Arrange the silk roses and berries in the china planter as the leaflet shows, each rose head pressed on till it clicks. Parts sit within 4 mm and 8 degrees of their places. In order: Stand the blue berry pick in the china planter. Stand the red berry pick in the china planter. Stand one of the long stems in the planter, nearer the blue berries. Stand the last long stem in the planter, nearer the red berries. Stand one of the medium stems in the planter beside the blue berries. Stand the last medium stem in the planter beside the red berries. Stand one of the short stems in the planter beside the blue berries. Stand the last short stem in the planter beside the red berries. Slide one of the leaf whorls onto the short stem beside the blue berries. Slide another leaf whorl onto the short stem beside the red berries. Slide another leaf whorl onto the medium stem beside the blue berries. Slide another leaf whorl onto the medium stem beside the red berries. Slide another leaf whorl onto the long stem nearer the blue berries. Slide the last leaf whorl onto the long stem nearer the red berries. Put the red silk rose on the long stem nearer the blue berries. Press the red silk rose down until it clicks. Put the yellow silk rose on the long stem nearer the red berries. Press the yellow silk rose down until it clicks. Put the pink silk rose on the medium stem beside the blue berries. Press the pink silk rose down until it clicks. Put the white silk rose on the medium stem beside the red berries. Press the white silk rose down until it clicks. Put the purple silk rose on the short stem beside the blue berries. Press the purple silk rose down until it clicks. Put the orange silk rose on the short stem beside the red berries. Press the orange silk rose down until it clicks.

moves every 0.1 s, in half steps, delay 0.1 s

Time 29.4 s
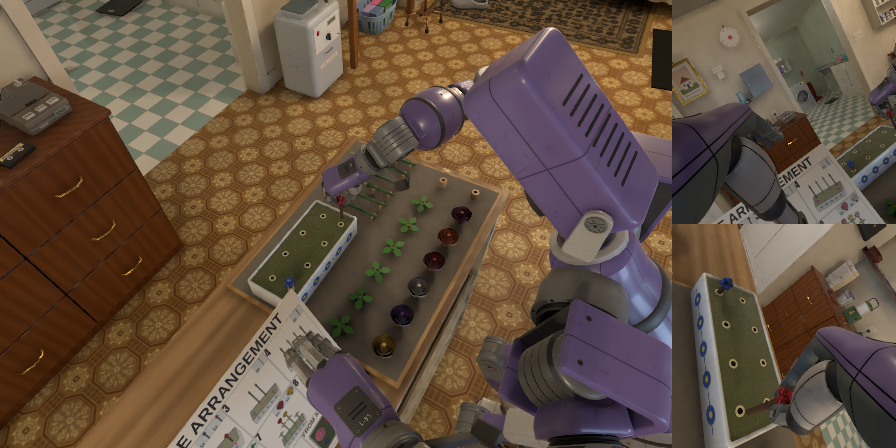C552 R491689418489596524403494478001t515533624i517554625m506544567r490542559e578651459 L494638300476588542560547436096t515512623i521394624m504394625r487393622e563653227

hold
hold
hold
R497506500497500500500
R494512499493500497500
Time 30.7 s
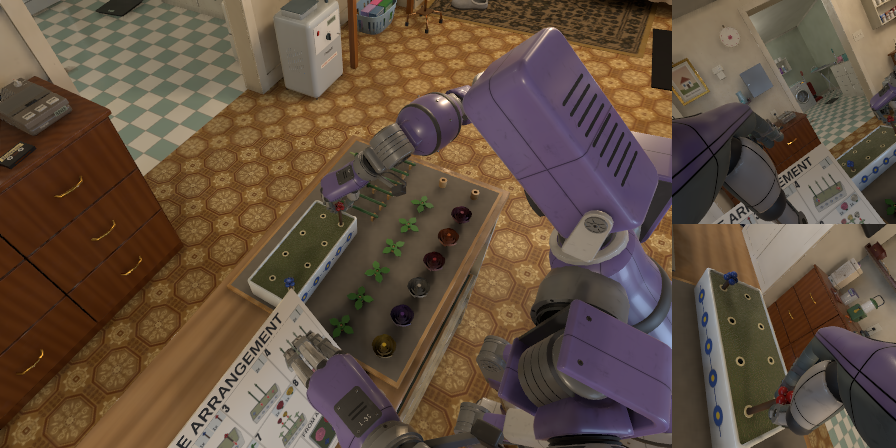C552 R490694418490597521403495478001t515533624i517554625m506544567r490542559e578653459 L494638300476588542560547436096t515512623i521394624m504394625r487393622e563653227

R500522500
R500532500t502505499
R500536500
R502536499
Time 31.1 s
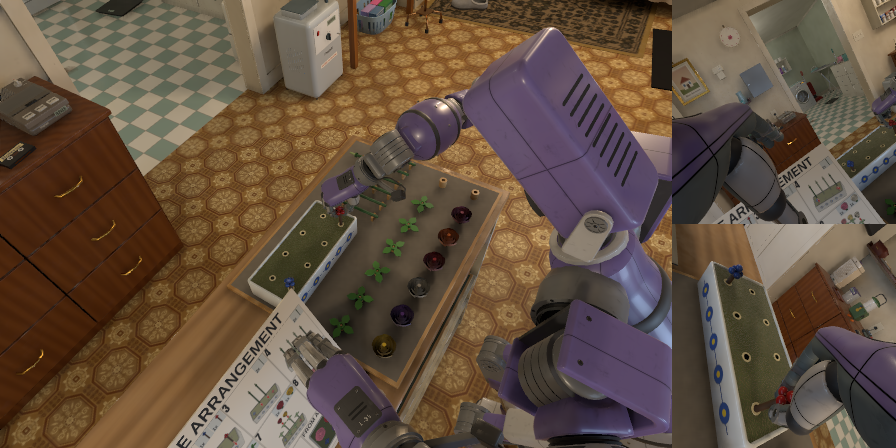C552 R490699418490597521403495478001t516533624i517554625m506544567r490542559e578655459 L494638300476588542560547436096t515512623i521394624m504394625r487393622e563653227

R500530500
R500516500
hold
hold
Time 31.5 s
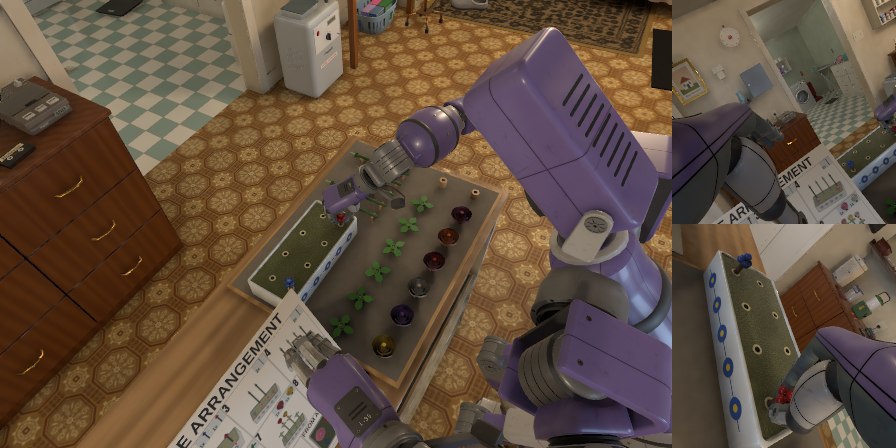C552 R490704418490597522403495478001t516533624i517554625m506544567r490542559e578659459 L494638300476588542560547436096t515512623i521394624m504394625r487393622e563653227

Rt500503499i500497499
R500498500t500501500i500499500
Rt500499500i500501500
Rt500499500i500501500
Rt500498500i500502500
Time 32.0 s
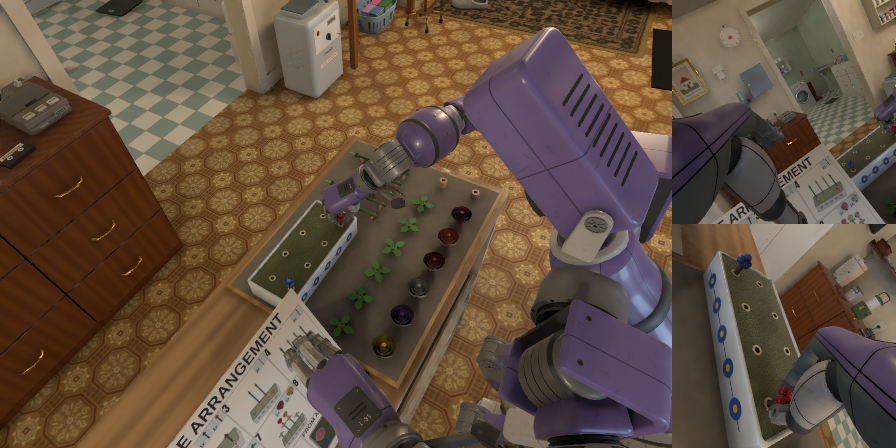C552 R490703418490597521403495478002t516533624i516554626m506544567r490542559e578659459 L494638300476588542560547436096t515512623i521394624m504394625r487393622e563653227

Rt500497500i500503500
Rt500494500i499508500m500500501r500500501
R500496500t500489500i499515500m500500502r500499504
R500476500t499490500i499515500r500499505
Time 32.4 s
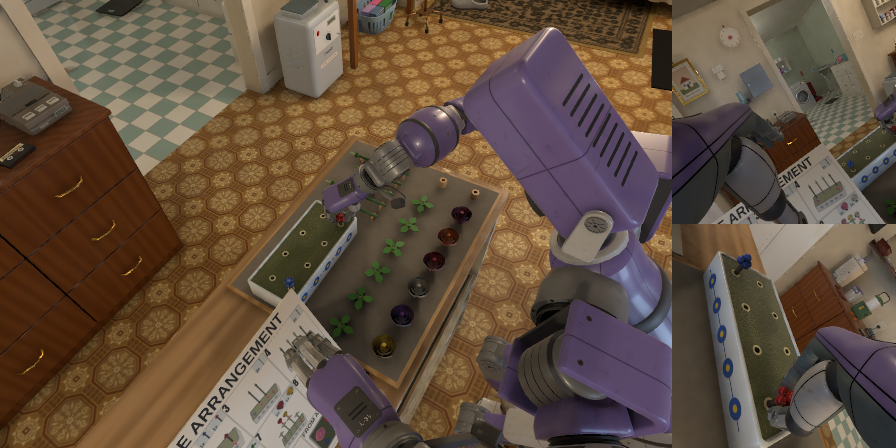C552 R490703418490597521403495478006t516529624i516557625m506544567r490542559e578659459 L494638300476588542560547436096t515512623i521394624m504394625r487393622e563653227

R500456503t499494500m500500502r500499505e500472503
R503450518497492500500t499499500m500500502r500500504
R508460536496482498500m500500502
R510482552492472496500m500500502
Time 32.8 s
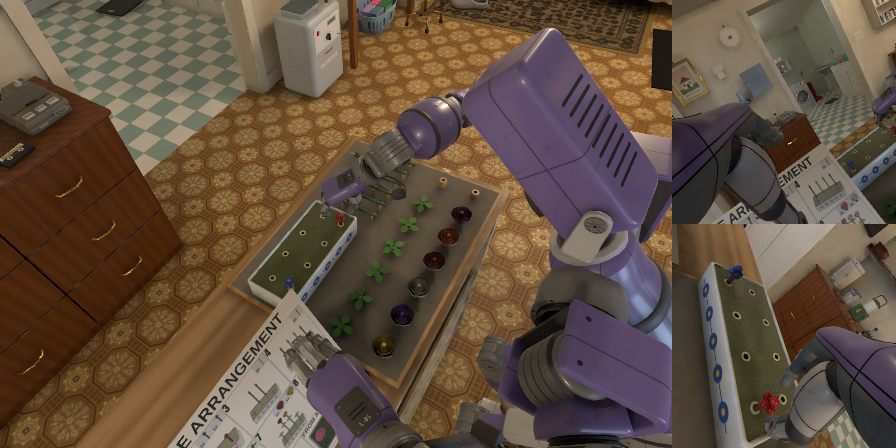C552 R491696419490597521403495476023t515521624i515572625m506544569r490540564e579654460 L494638300476588542560547436096t515512623i521394624m504394625r487393622e563654227

R512502562489464495500m500500502
R512514565490462497500m500500502
R513516570490462497500m500500502
R511518568490462497500m500500502
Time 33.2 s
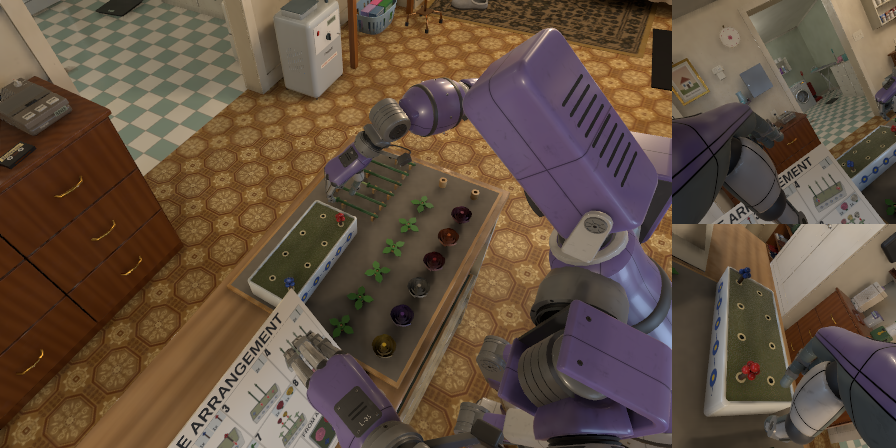C552 R493695432488599511413495451022t515521624i515573625m506544572r490541566e589656464 L494638300476588542560547436096t515512623i521394624m504394625r487393622e563654227

R513518570490462497500
R513520567490460497500
R512524562492462496500m500499501
R509534550493468497500
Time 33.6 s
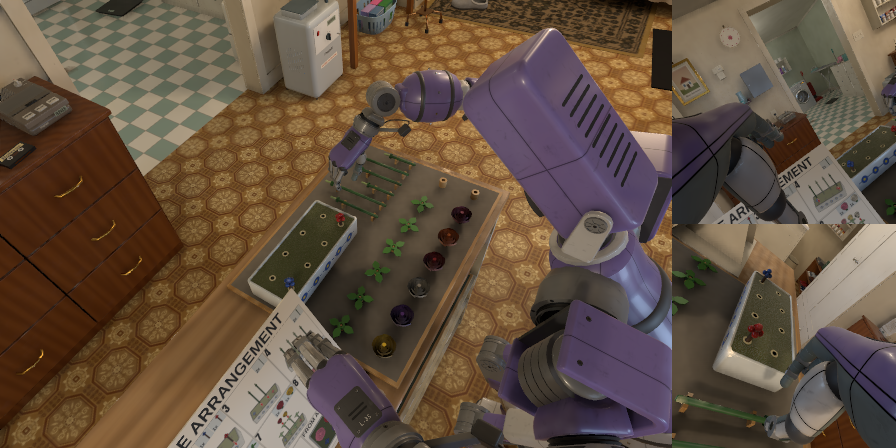C552 R496699447489599500430492429022t515521624i516573625m506544574r490541566e588660463 L494638300476588542560547436096t515512623i521394624m504394625r487393622e563654227

R506548540493476497500
R505556524498486497500e480516489
R501552512
R501532504
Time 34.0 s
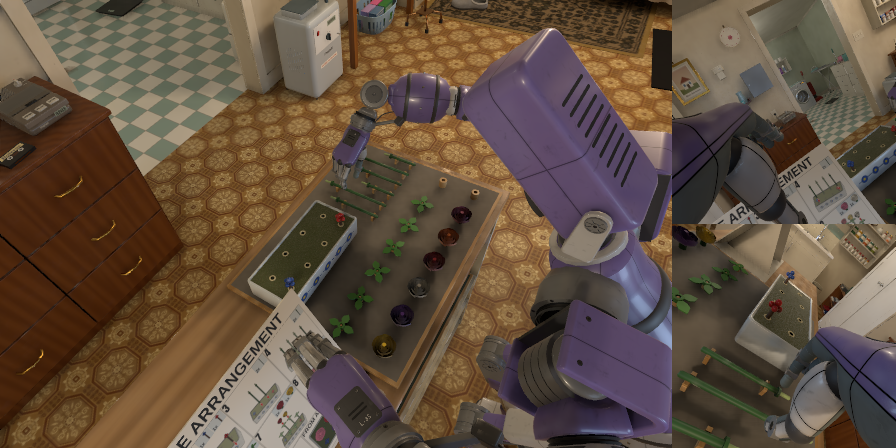C552 R498709453491599495441491420022t515521624i516573625m506543574r490541566e584664461 L494638300476588542560547436096t515512623i521394624m504394625r487393622e563654227

hold
R500500500501500502500
hold
hold
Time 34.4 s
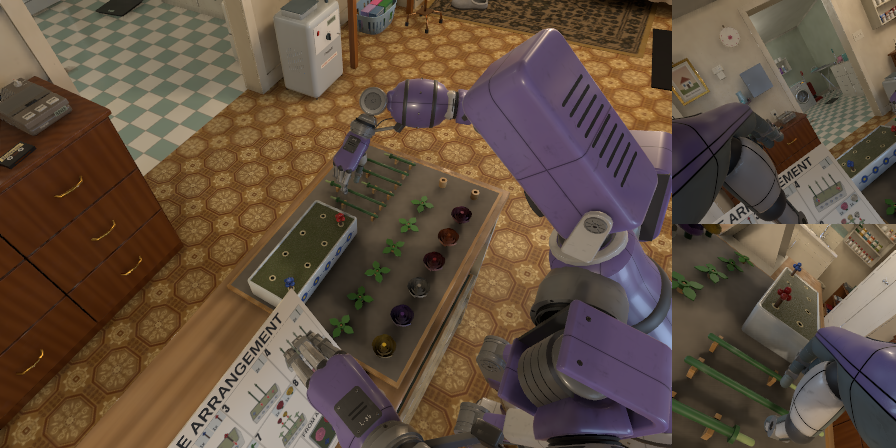C552 R498712454491599495441491420022t515521624i516573625m506543574r490541566e584665461 L494638300476588542560547436096t515512623i521394624m504394625r487393622e563654227

R497512500t500502500i500497500
R497524500t500504500i500495500
R499528498
R500520500t500503501i500495500
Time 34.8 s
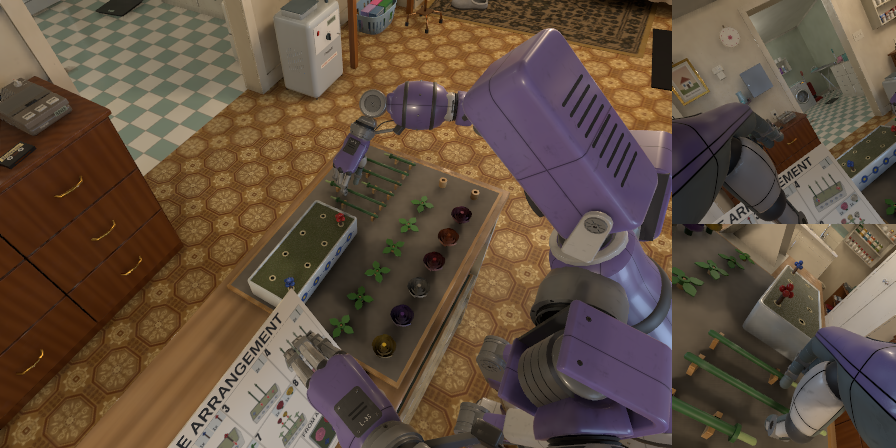C552 R497715454491599495441491420018t515524624i516569625m506543574r490541566e584667460 L494638300476588542560547436096t515512623i521394624m504394625r487393622e563654227

R500510500t500503501i500495500
Rt500503500i500495500
Rt500506500i500495500
Rt500506500i500495500
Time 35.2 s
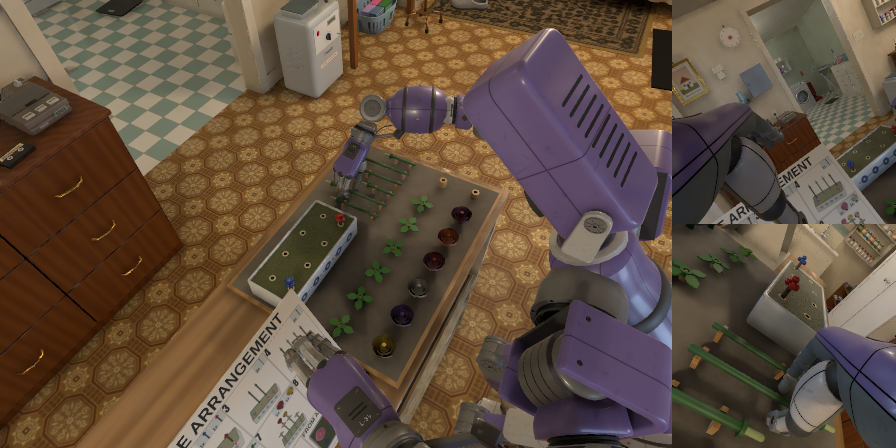C552 R497718454491599495441491420012t515527625i516565626m506543574r490541566e584667460 L494638300476588542560547436096t515512623i521394624m504394625r487393622e563654227

Ri500495500
Rt499505500i500494500
Rt500505500i501494500
Rt500506500i501494500
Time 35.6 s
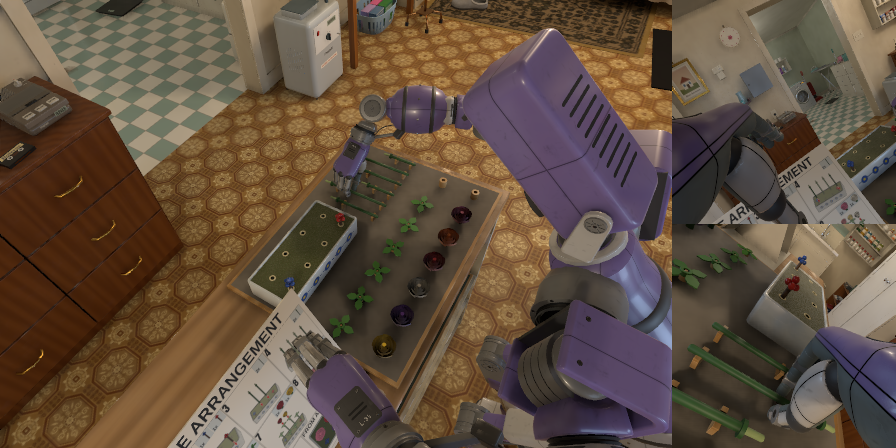C552 R497718454491599495441491420003t515533625i516559626m506543574r490541566e584667460 L494638300476588542560547436096t515512623i521394624m504394625r487393622e563654227

Rt500506500
Ri500499499
Rt501505498i501493498m500500499r500500499
Rm500500497r500500497
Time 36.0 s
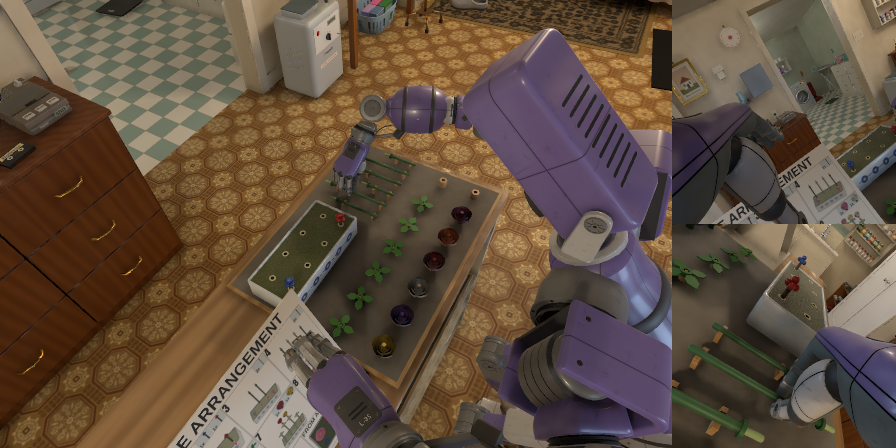C552 R497717454491599495441491420000t515537625i516556626m506543574r490541566e584667460 L494638300476588542560547436096t515512623i521394624m504394625r487393622e563654227

Rt500506498i501491498
R500498500m500500497r500500497
R500482500m500500497r500500498
R500462500
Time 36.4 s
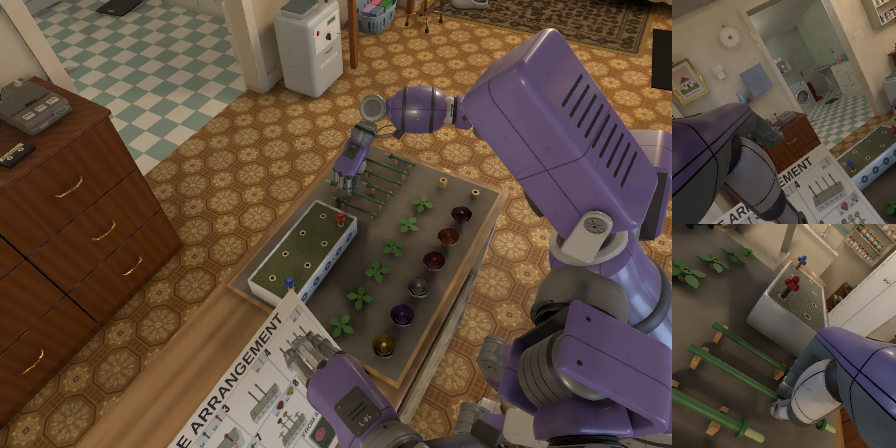C552 R497717454491599495441491420000t515537625i516555626m506543571r490541562e584667460 L494638300476588542560547436096t515512623i521394624m504394625r487393622e563654227

R502442489501500504500
R504430478504500509500e526468516
R506430464513500518500
R509434450519500526500
